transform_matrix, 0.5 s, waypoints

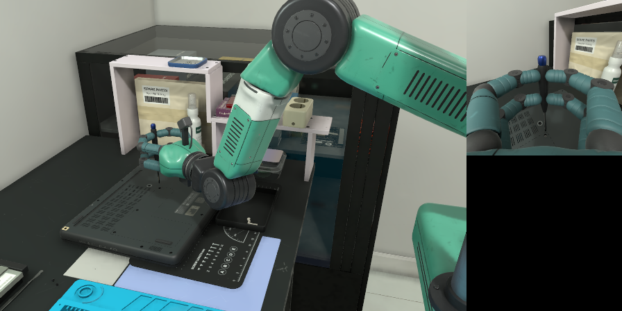R 287 698 921, 56 83 0, 83 -56 0, 5, tips 19 -11 130, 18 10 130, -18 10 130, -18 -11 130. Camera -444 314 1280, 87 24 -44, 27 -96 0
matrix: -0.001 0.831 0.557 0.287 -0.002 -0.557 0.831 0.698 1.000 0.000 0.002 0.921; gripper: 0.005; thumb: 0.019 -0.011 0.130; index: 0.018 0.010 0.130; middle: -0.018 0.010 0.130; ring: -0.018 -0.011 0.130

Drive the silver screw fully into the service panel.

matrix: 0.005 0.999 -0.036 0.282 0.003 0.036 0.999 0.700 1.000 -0.005 -0.003 0.921; gripper: 0.000; thumb: 0.019 -0.001 0.123; index: 0.018 -0.008 0.117; middle: -0.018 -0.009 0.116; ring: -0.018 0.010 0.115
